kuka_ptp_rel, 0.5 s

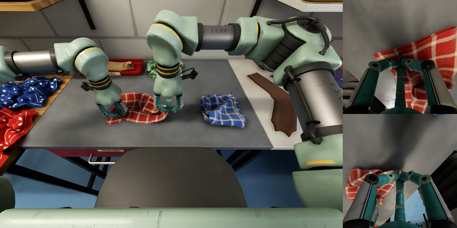R joints 102 13 -87 107 -114 112 60, 406 9 851, 0 0 -100, -100 4 0, 2, tips 0 -11 143, 7 4 142, -7 4 142. L joints 103 48 -101 119 -116 102 49, 428 220 792, 0 0 -100, 98 19 0, 2, tips 0 11 143, 6 -6 142, -8 -2 142. Torso joints 174. Base. Head 0 52. Camera 100 1 1203, 62 0 -78, 0 -100 0

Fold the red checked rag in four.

R: PTP_REL {A1 2.80, A2 4.87, A3 0.52, A4 1.41, A5 2.20, A6 1.55, A7 -3.96}
R: GRIP(15.4)
L: PTP_REL {A1 6.26, A2 -0.51, A3 1.93, A4 -1.45, A5 4.22, A6 5.53, A7 -3.64}
L: GRIP(17.2)
L: SET_thumb({thumb_x 0.0, thumb_y -1.7, thumb_z -0.8})
